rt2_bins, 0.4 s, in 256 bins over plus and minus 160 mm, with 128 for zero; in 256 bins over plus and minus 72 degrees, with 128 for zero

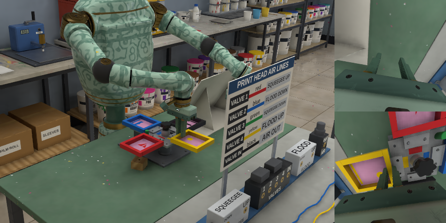R 531 -117 128, 0 1 -100, -100 -2 0, 12. L 559 238 101, 0 0 -100, 100 2 0, 50. Base. Camera 1451 -1226 830, -61 68 -39, 74 68 3

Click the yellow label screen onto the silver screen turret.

0 127 127 123 128 128 128 254 128 128 128 128 128 128 140 128 128 128
